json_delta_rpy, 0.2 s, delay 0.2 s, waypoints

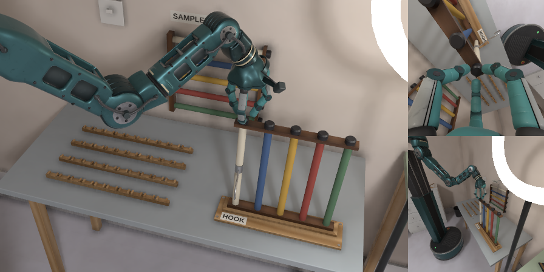R 619 -88 1077, 0 0 -100, -92 38 0, 26, tips 0 -21 152, 18 11 152, -18 11 152. Base. Camera -9 -744 1759, 47 61 -64, 80 -59 2

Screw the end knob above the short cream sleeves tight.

{"arm": {"position": {"x": -1.0, "y": 0.2, "z": -7.2}, "rotation": {"roll": 0.0, "pitch": 0.2, "yaw": -0.6}, "grip": 0.11, "thumb": {"thumb_x": 0.0, "thumb_y": 5.0, "thumb_z": 0.0}, "index": {"index_x": -4.2, "index_y": -3.1, "index_z": 0.1}, "middle": {"middle_x": 4.0, "middle_y": -2.0, "middle_z": 0.0}}, "base": {"forward": -0.7, "left": 0.0, "turn_left": 0.0}}
